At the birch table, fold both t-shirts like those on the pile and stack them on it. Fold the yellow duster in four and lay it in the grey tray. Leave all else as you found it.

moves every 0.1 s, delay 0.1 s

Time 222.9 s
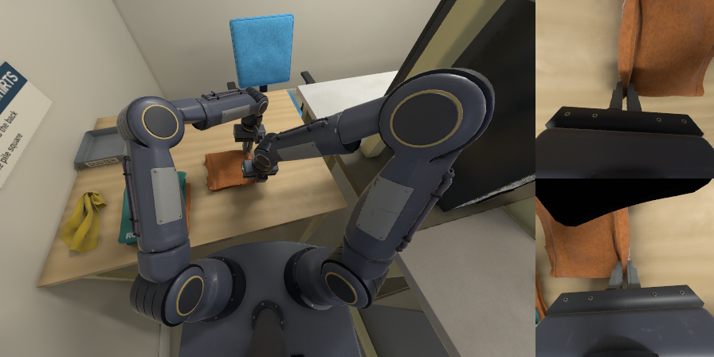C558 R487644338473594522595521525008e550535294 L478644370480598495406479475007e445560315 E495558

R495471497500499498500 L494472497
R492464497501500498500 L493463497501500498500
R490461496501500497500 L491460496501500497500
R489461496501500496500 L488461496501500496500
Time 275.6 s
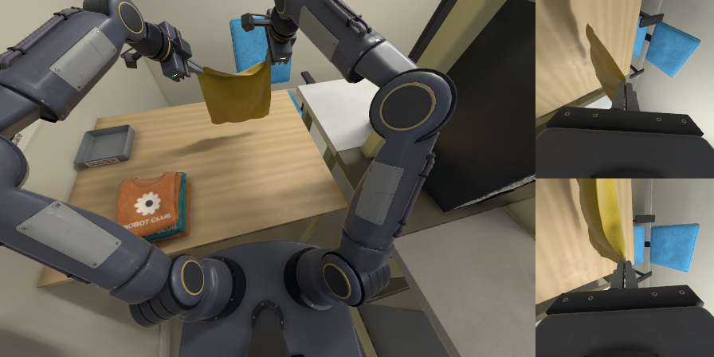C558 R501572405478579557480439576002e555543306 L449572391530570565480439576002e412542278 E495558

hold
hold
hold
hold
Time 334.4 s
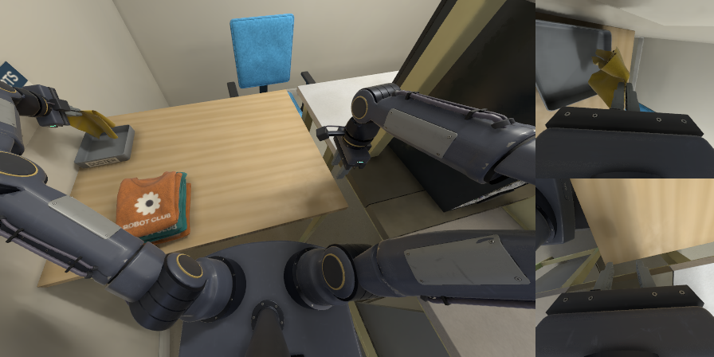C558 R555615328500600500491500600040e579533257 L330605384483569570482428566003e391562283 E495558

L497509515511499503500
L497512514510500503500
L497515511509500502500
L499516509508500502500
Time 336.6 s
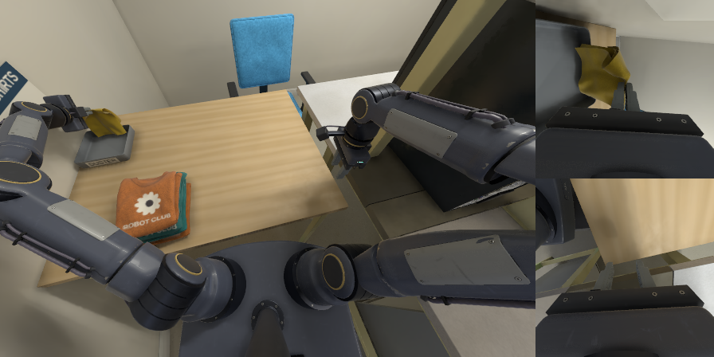C558 R555615328500600500491500600040e579533257 L327612395478552583487414550003e386569284 E495558

L499506505501500500500
L501508498499500500500
L502508490497500499500
L504507484496500499500
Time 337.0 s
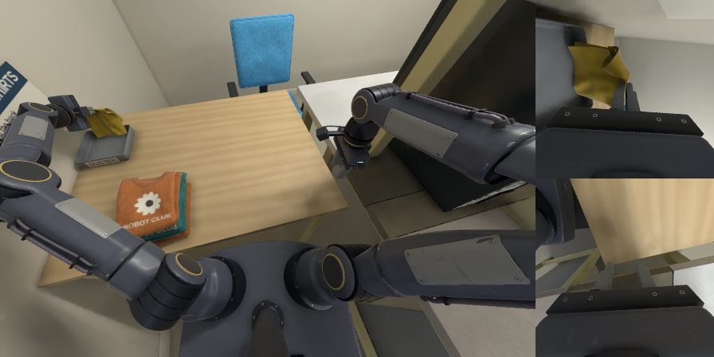C558 R555615328500600500491500600040e579533257 L326615398478551583487414549003e385572286 E495558

L506508479494500498500
L507510477492500498500
L507513474489500497500
L507515474488500497500
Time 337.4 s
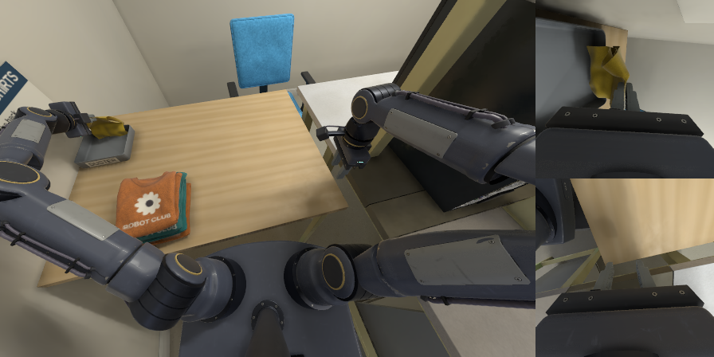C558 R555615328500600500491500600040e579533257 L328619390479558578485419556003e386568283 E495558

L508519474487500497500
L508521474486500496500
L507522476486500496500
L506522477486500496500
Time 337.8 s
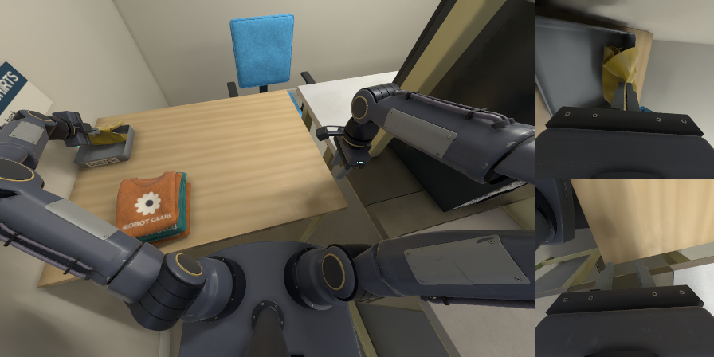C558 R555615328500600500491500600040e579533257 L331628379482574565481433572003e389563282 E495558

L506521480486500496500
L505520482486500496500
L504517485486500497500
L504514488488500497500
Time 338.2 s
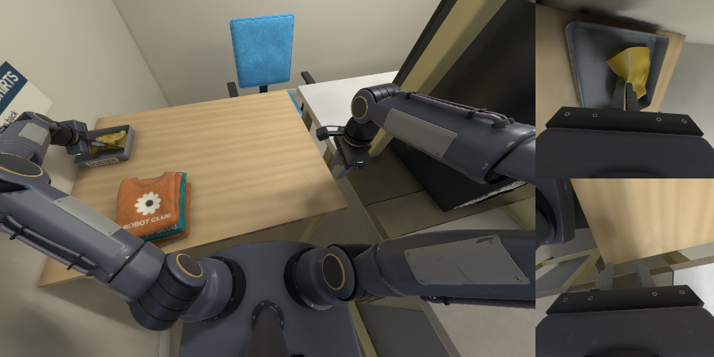C558 R555615328500600500491500600040e579533257 L333636372486585551478447582003e390564284 E495558

L504510490490500498500
L503506492492500498500
hold
L500500498
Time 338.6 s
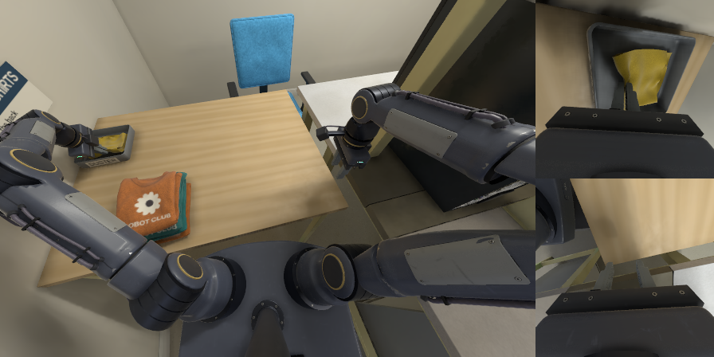C558 R555615328500600500491500600040e579533257 L334641367490592537476462589003e390567289 E495558

hold
hold
hold
L501500499499500500500
L501502498498500500510
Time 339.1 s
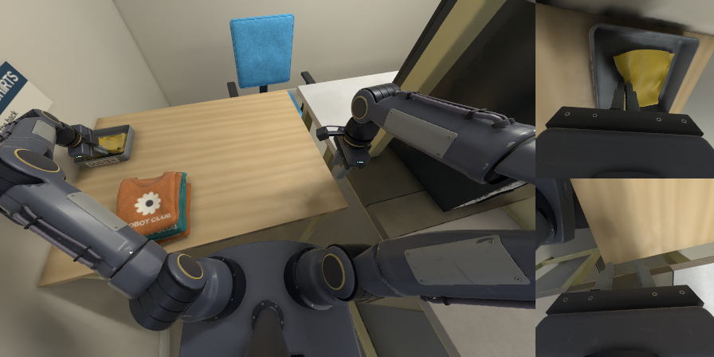C558 R555615328500600500491500600040e579533257 L334641367490592537476462589003e390567289 E495558

L501502499497500499508
L501501499497500499515
hold
hold
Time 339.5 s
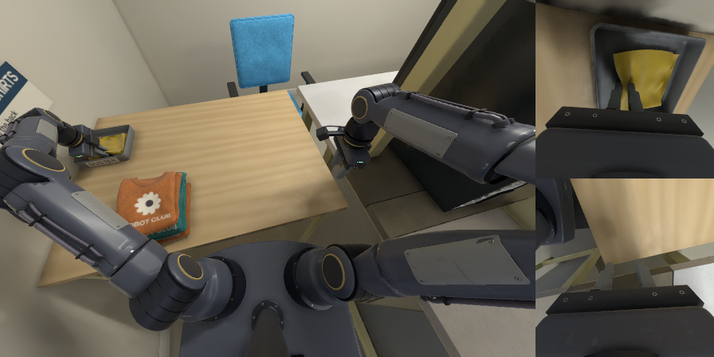C558 R555615328500600500491500600040e579533257 L334642367491594533476466591011e390569291 E495558

hold
hold
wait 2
L501498498499500500500
L502497496
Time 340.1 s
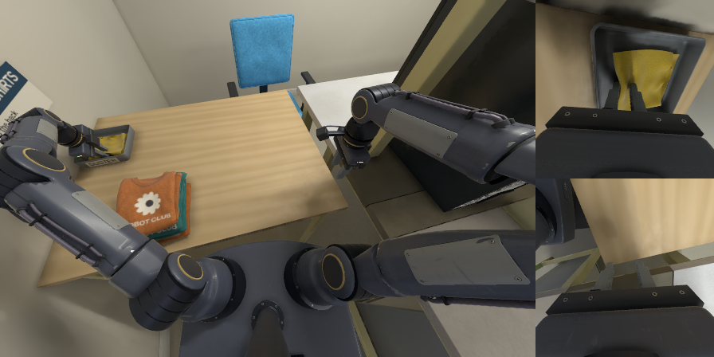C558 R555615328500600500491500600040e579533257 L334642367491594533476466591018e390569291 E495558

L502496495498500500500
L502495493498500499500
L502492493497500499500
L502490493
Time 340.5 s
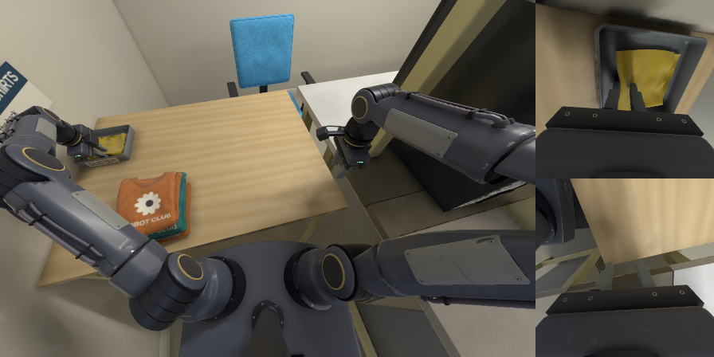C558 R555615328500600500491500600040e579533257 L335641365492595531476468592018e391568291 E495558

L502485494498500500500
L502480493498500500506
L502474494498500500500
L502470495499500500516
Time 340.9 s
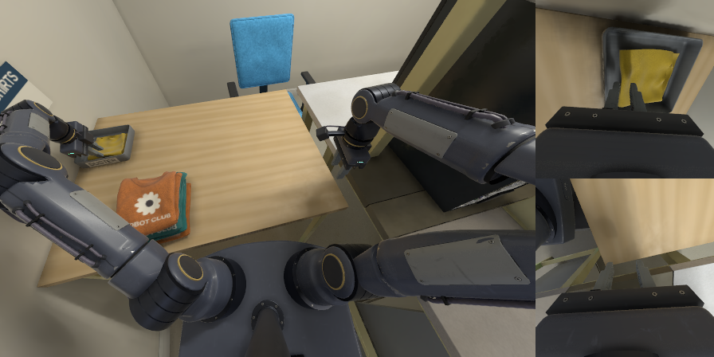C558 R555615328500600500491500600040e579533257 L335634362492596527475472593018e392565289 E495558

L503465493
L503464491
L502474493
L502490497
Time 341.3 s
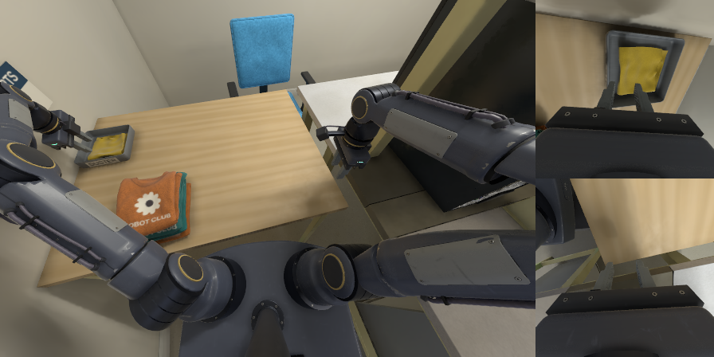C558 R555615328500600500491500600040e579533257 L336622360492596527475472593034e394561287 E495558

L501499500
hold
hold
hold
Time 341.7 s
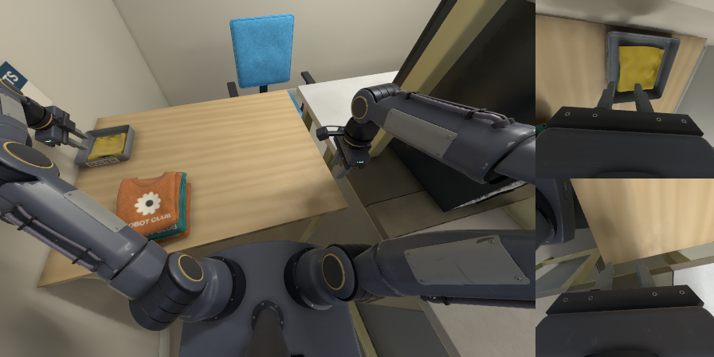C558 R555615328500600500491500600040e579533257 L336620360492596527475472593034e395561287 E495558

R501499499500500500506 L504492491500501500507
R501499499500500500518 L508485483499501499521
L511476473498502499500e506480478
R501500499500500500521 L514473468497503499529
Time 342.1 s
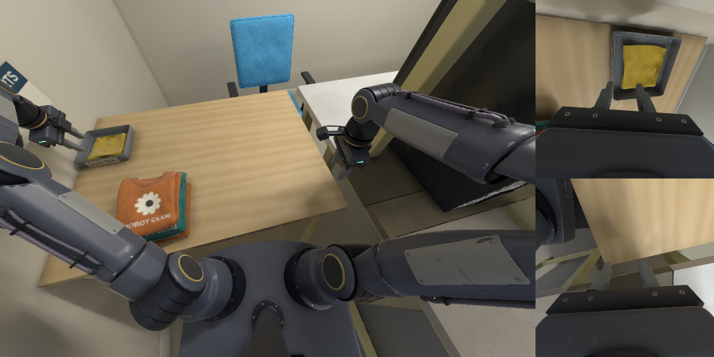C558 R555615328500600500491500600056e579533257 L338616356493596526476473593047e396557285 E495558

L515471463497503500500
R501500499501500500512 L517474462497503499513
L517477459497503499500
R500499499500500500505 L517481458497503499506
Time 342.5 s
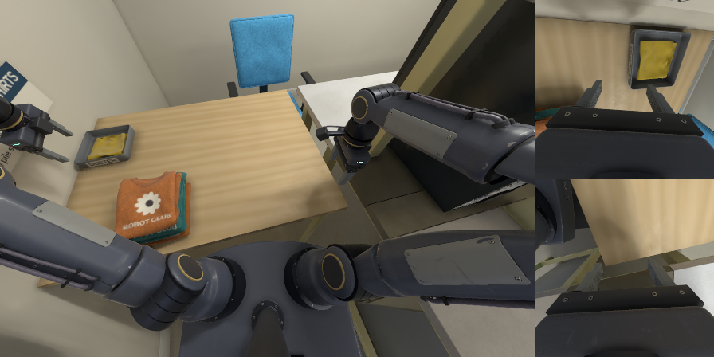C558 R555615328500600500491500600082e579533257 L344606341495597522480477595081e401547273 E495558

L518484456496503499500
R500500500500500500505 L518486457496502499505
L518487456496502499500
R501500499500500500506 L518488455496503499505
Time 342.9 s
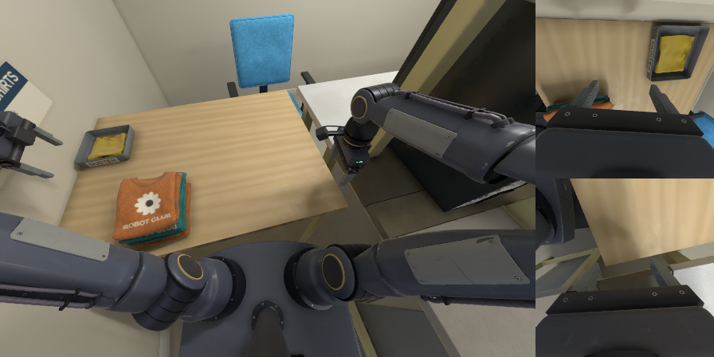C558 R555615328500600500491500600092e579533257 L351599324496598518483482597092e409539261 E495558

L518490455496503499500
R501499499500500500505 L518491455496503500506
L518492456497502500500
R500500499501500501505 L519493454497502499505
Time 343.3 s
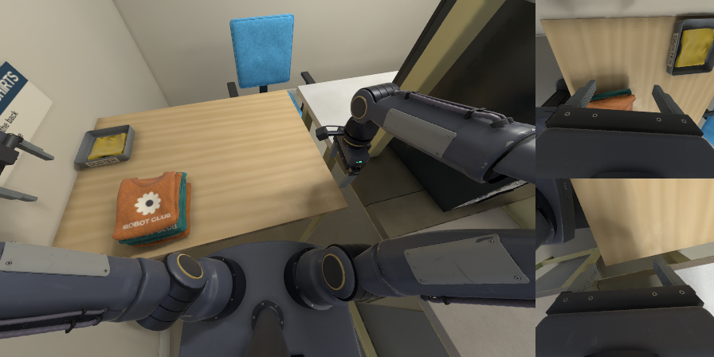C558 R555615328500600499491501600103e579533257 L359596305497599513487487598103e418533249 E495558

L518495455496503499500
R501500499500500500500 L517496456496503499500
L513497465497502499500
L510499476
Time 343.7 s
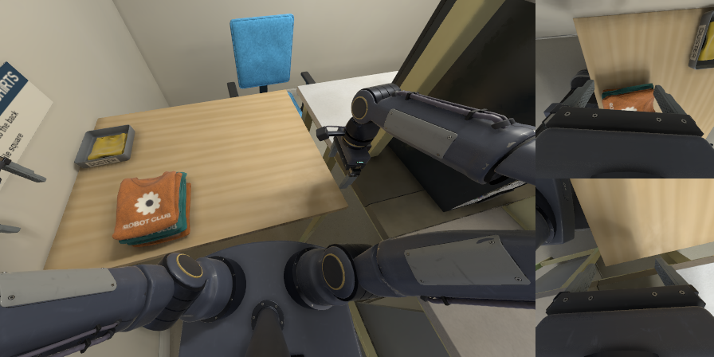C558 R555615328500600500491500600108e579533257 L366594288499600509491491599108e429531238 E495558

L505500487
L502499495499500500500
hold
hold
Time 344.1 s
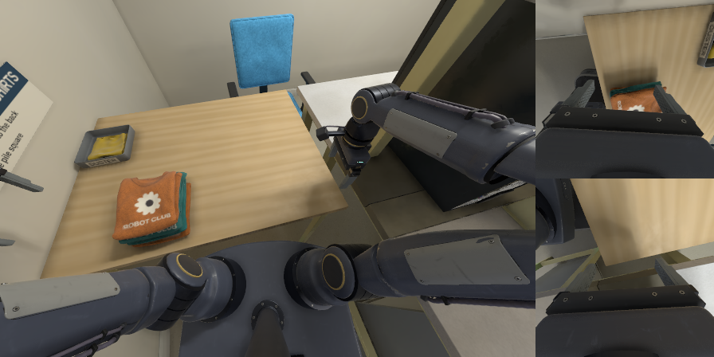C558 R555615328500600500491500600108e579533257 L368594283499600507491493599108e433530235 E495558

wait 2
L500500500
L499501499
hold
L500500499
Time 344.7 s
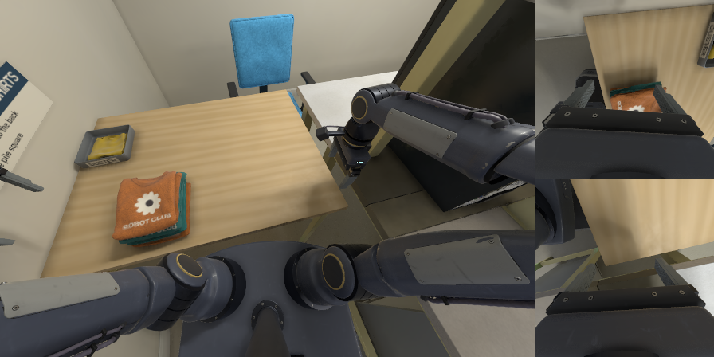C558 R555615328500600500491500600108e579533257 L367594283499600507491493599108e432530235 E495558

hold
hold
hold
hold
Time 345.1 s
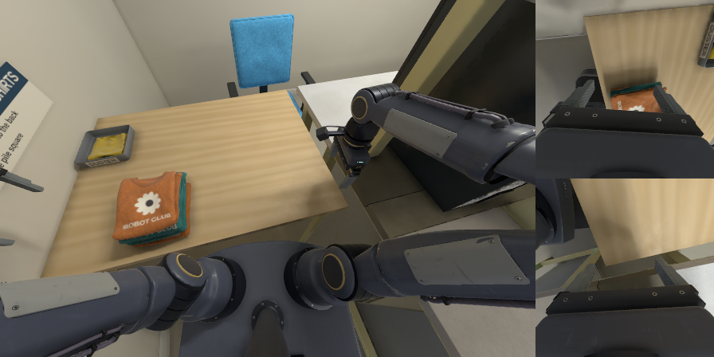C558 R555615328500600500491500600108e579533257 L367594283499600507491493599108e432530235 E495558

hold
hold
hold
hold
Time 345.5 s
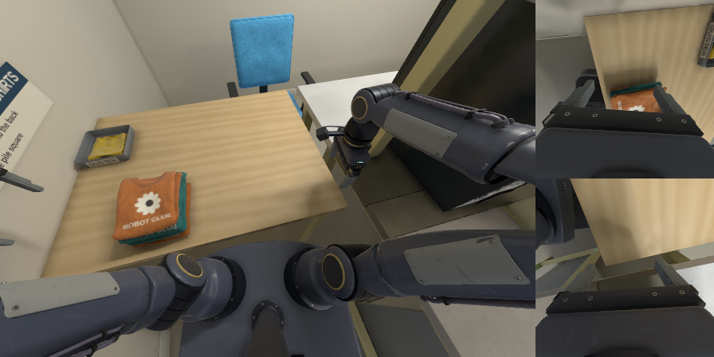C558 R555615328500600500491500600108e579533257 L367594283499600507491493599108e432530235 E495558

done
